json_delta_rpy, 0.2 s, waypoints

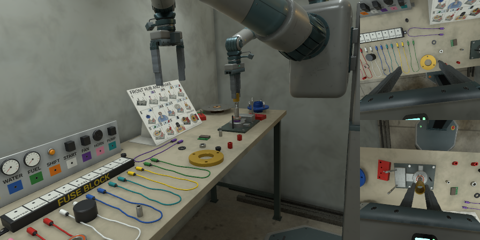R 445 -187 174, 0 0 -100, 11 99 0, 31. L 481 312 319, 0 0 -100, 0 -100 0, 128. Base. Camera -67 1048 394, 57 -79 -24, -82 -56 -9

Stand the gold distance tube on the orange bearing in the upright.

{"right": {"position": {"x": 1.0, "y": 0.4, "z": -7.7}, "rotation": {"roll": 0.0, "pitch": -0.1, "yaw": 0.0}, "grip": 0.00}, "left": {"position": {"x": 0.3, "y": 0.2, "z": -0.2}}, "base": {"forward": -0.2, "left": -0.2, "turn_left": 0.0}}
